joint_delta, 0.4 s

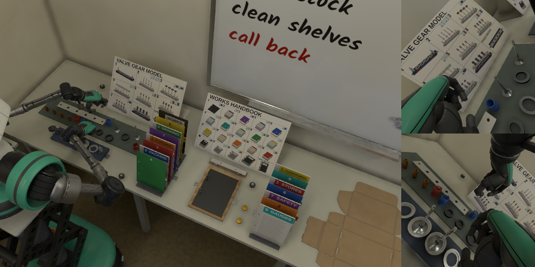R joints 37 28 -65 113 9 -75 55, 438 4 105, 7 1 -100, 96 25 7, 14, tips 17 26 107, 18 65 108, 7 44 67, -10 41 59, -22 41 53. L joints 46 21 -47 82 34 -61 13, 592 45 127, 4 -2 -100, -88 47 -5, 16, tips 17 -25 107, 17 -69 108, 6 -43 74, -10 -40 66, -21 -39 59. Torso joints 297. Base. Camera -273 -937 1576, 54 25 -80, 46 -89 3

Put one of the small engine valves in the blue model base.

R462632570555569533493502t500499500i499503500m500500506r500499506l500499505 L520389463414415528551501t500500500i500500500m500500500r500500500l500499500 B500500500
